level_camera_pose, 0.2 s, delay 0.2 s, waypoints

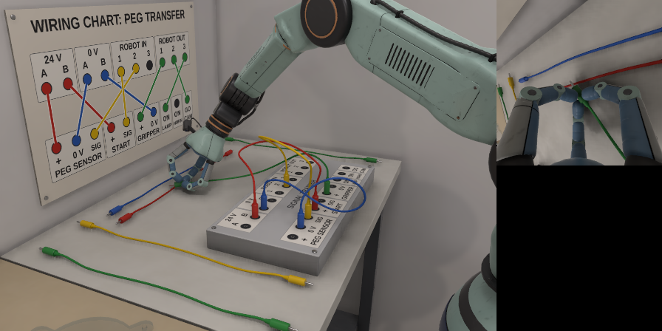R -161 423 985, -56 82 -13, 79 58 20, 10, tips 0 -11 131, 13 6 132, -12 5 132. Base. Camera 436, 0 36 93, 100 1 0
R460606496444582487579558520010t500500500i500500500m500500500 B500500500

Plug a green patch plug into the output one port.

R462596497444582487579558520000t500502499i492497494m508498495
